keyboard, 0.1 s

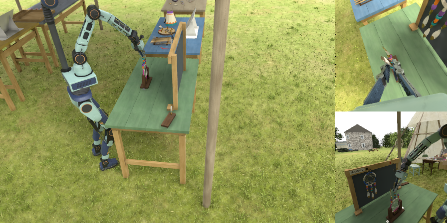R -275 1058 2186, 17 86 48, 95 0 -32, 11. Base. Camera 1360, -3 62 78, 100 5 0

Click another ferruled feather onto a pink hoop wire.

> f2 x11
